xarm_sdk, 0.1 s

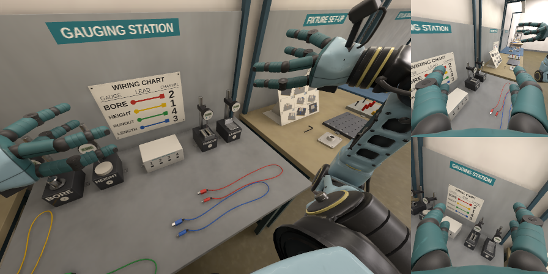R 351 -359 554, 97 24 -7, 25 -91 34, 112, tips 19 -66 131, 19 66 131, -19 66 131, -19 -66 131. L 415 35 477, 44 -90 -7, -90 -44 0, 112, tips 19 66 131, 19 -66 131, -19 -66 131, -19 66 131. Base. Head -31 42. Camera 127 -46 640, 64 -38 -67, -51 -86 0
right.set_servo_cartesian([351.2, -358.6, 554.3, 101.9, -69.6, 92.5])
right.set_gripper_position(850)
right.move_thumb(18.6, -65.9, 131.2)
right.move_index(18.6, 65.7, 131.2)
right.move_middle(-18.6, 65.7, 131.2)
right.move_ring(-18.6, -65.7, 131.2)
left.set_servo_cartesian([414.7, 34.9, 476.7, 178.2, -85.8, -62.1])
left.set_gripper_position(850)
left.move_thumb(18.6, 66.1, 131.0)
left.move_index(18.6, -66.2, 131.0)
left.move_middle(-18.6, -66.2, 131.0)
left.move_ring(-18.6, 66.2, 131.0)
base.move(0.0, 0.0, 0.0)
head.move(-30.7, 41.5)

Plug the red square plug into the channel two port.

right.set_servo_cartesian([350.3, -357.7, 554.9, 101.6, -69.4, 92.8])
left.set_servo_cartesian([413.8, 35.8, 477.1, 178.8, -86.0, -62.7])
base.move(25.4, -36.8, -1.8)
